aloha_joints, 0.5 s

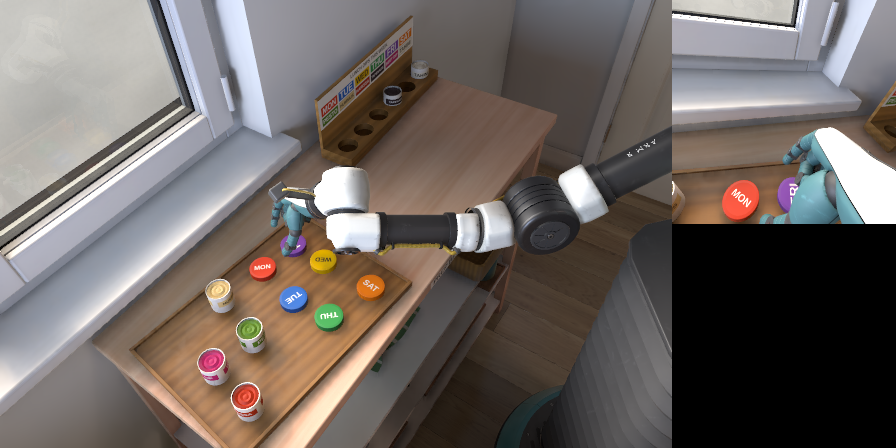R joints 54 -8 46 -36 -66 87, 736 -222 77, 43 17 -89, 37 -93 0, 42, tips 15 8 124, 15 86 126, 6 43 74, -10 40 66, -22 40 59. Torso joints 336. Base. Camera 551 460 848, 8 -67 -74, -100 -3 -8
[0.950, -0.134, 0.811, -0.636, -1.147, 1.523, 0.44, 0.015, 0.008, 0.124, 0.015, 0.086, 0.126, 0.006, 0.043, 0.074, -0.010, 0.040, 0.066, -0.022, 0.040, 0.059, 0.336, 0.000, 0.000, 0.000]

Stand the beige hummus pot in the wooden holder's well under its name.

[0.954, -0.138, 0.800, -0.642, -1.144, 1.528, 0.43, 0.015, 0.008, 0.124, 0.015, 0.086, 0.126, 0.006, 0.043, 0.074, -0.010, 0.040, 0.066, -0.021, 0.040, 0.060, 0.336, 0.051, 0.081, -0.052]
